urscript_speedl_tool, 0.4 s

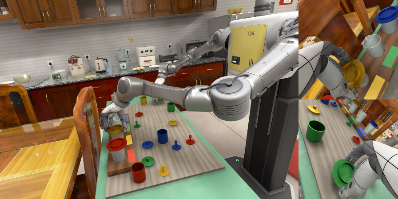R 30 436 1106, -1 100 -2, -65 -2 -76, 75, tips 11 4 133, 26 95 135, 7 95 135, -11 46 60. L -196 376 636, -2 100 0, 95 2 -30, 78, tips 11 -2 133, 26 -96 135, 7 -96 135, -11 -46 61. Base. Camera 485, -4 37 93, 99 11 0

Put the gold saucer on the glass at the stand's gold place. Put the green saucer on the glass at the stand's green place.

speedl(in_tool([0.018, 0.182, -0.091, 0.00, -0.01, 0.07]), a=5) # right
rq_move(105) # right
set_thumb([0.000, -0.001, 0.002]) # right
set_index([0.000, 0.000, 0.000]) # right
set_middle([0.000, 0.000, 0.000]) # right
set_ring([0.000, 0.000, 0.000]) # right
speedl(in_tool([-0.014, 0.012, -0.056, 0.00, 0.00, 0.00]), a=5) # left
rq_move(30) # left
set_thumb([-0.003, 0.016, 0.000]) # left
set_index([0.001, -0.023, 0.000]) # left
set_middle([0.000, -0.021, 0.000]) # left
set_ring([0.000, 0.002, 0.010]) # left
set_base([0.000, 0.000, 0.000])
